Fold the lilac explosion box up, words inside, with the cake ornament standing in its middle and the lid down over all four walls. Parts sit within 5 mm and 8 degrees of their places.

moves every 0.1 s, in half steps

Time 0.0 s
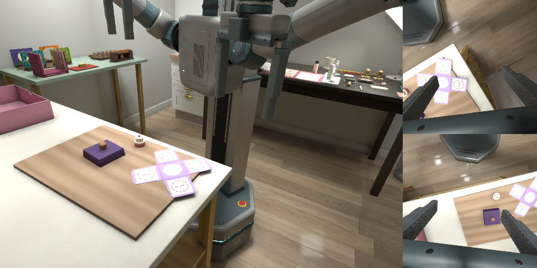C528 R440520441500600500561500421128e392467510 L524544369500600500561500421128e605478392

R501498504 L501498504
B500500506
B500500521
L501498502 B500500539
B500500553
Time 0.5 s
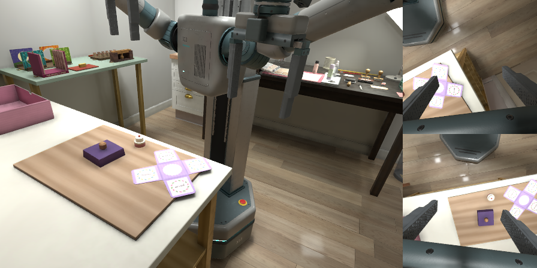C528 R446520436500600500567500426128e393467503 L535544370500600500567500426128e612478397

B500500556
B500500551
B500500535
B500500516
hold
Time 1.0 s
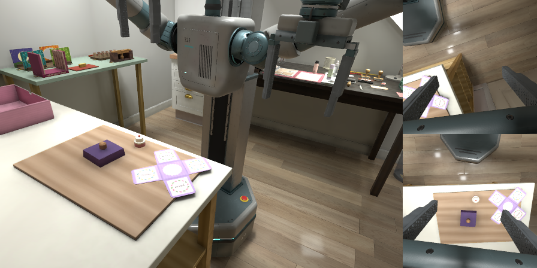C528 R457520427500600500576500435128e397467485 L554544373500600500576501435128e629478412

hold
hold
hold
hold
R499498503
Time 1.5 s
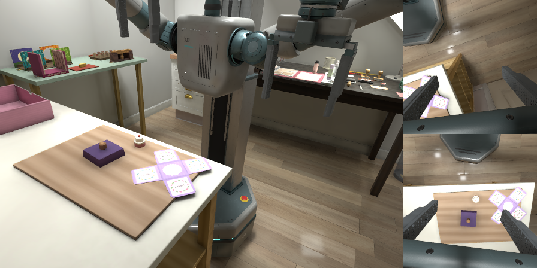C528 R457520427500600500576500435128e397467486 L553544373500600500576500435128e629478412

hold
hold
hold
R501502502500502500495 L497500503500502500494
R503516497500508500500 L483508505499510503500
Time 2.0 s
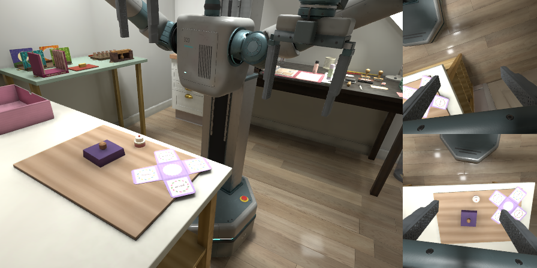C528 R457520427500600500575500434123e397467486 L553544373500600500575500434122e629478412

R506534487500518500492 L465520505498518507492
R510554477500530500500 L444532505497530510500
R513570467498538501492 L431540504496538512491
R514578464498542501500 L420544505497542514500
R516582464498544501492e515520466 L419546508497542514491
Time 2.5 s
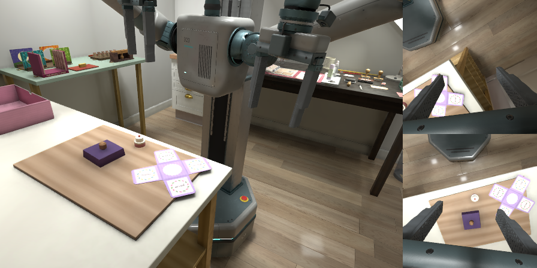C528 R459533421500600500558500419099e398471481 L541552373493600500558504419096e625481405

R514582464498544501500e518520465 L419546508498542516500
R517582466498544501493e520522464 L419546508496544517491
R516582464498544501500e520526462 L419546508496544517500
R516582464497544499492e521528462 L417544509496544517492
R513582463497544499500 L417546509495544515500
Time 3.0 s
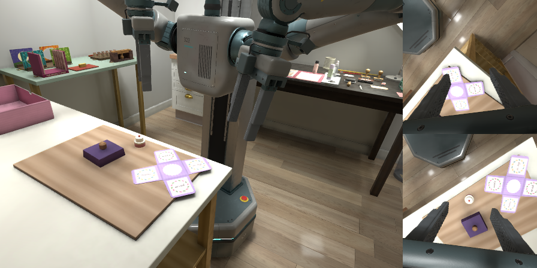C528 R462551413499600500530500404084e402475474 L524562374483599501530506405079e618484395

R514582464497544499492 L417546509497544514491
R514582464498544501500 L419546508498544516500
R516582464498544501492 L419544508498544516491
R516582464498546501500 L419546508496542517500
R516582464498546501493 L419546508496542517493
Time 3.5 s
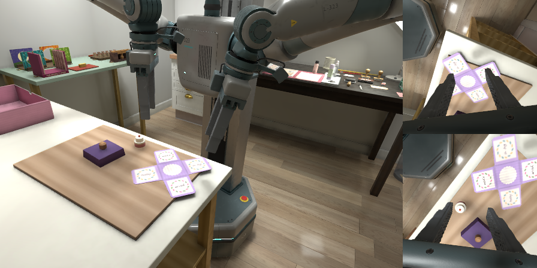C528 R465568405499600500497500400061e407482465 L507572375474596506498506400054e607484386

R513584467498544501500e531538458 L424548508496542517500
R512588470498544501500e530540461 L430554508496544517500
R510588477497540499500e525540465 L447564508495542515500
R508588486497538499500 L464574508497538514500
R502574495497530499500 L483570505498530511500
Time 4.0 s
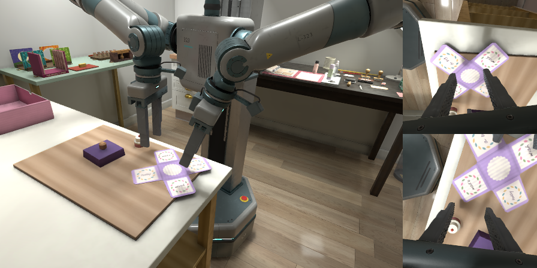C528 R468587399499600500468499405061e413490458 L495585376467594513468502405054e596488378

R501560502500522500500 L493558503497524510497
R499534503500512500500 L499536503498514505497
R501516504
hold
hold
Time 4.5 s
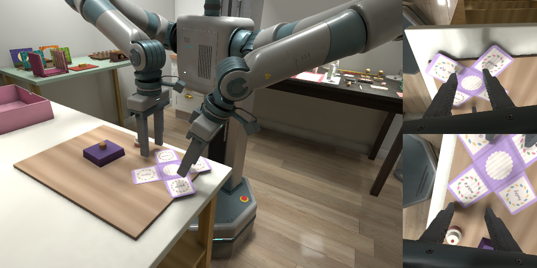C528 R468593399499600500461500408061e413493456 L495591376466593515461500408051e595493375

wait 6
R500496504 L500496504
hold
L500496506
L500496504
hold
hold
R499508503 L498512501
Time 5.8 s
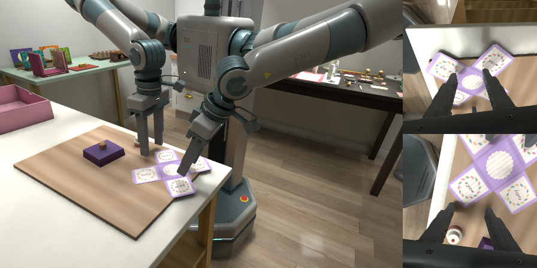C528 R468593400499600500461500408061e413493456 L495591377466593515461500408051e595493375

R497518503498502501500 L496526501
R497524503 L496534501
R498520501 L499530503
R500510500500500500500 L499518503
R501504502
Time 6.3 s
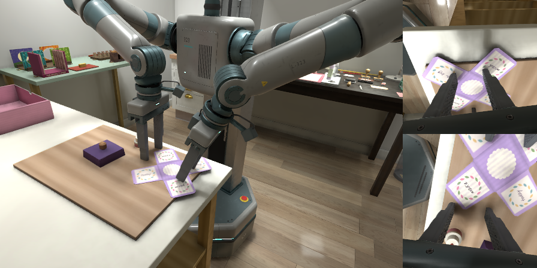C528 R467597400498600499460499408061e413495455 L494595377466593515461500408051e593494374

hold
hold
R502500495
R504498488
R504496488
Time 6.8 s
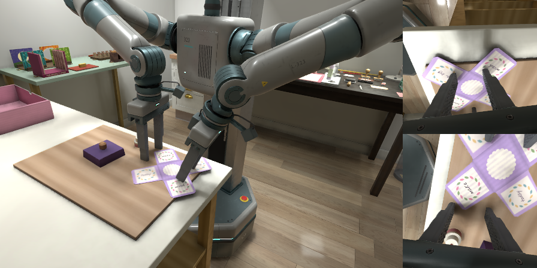C528 R468597399499600500460500408061e414496455 L494595377466593515461500408051e593494374

R503492492
R502488495
R502482495
R502474495
R503468492
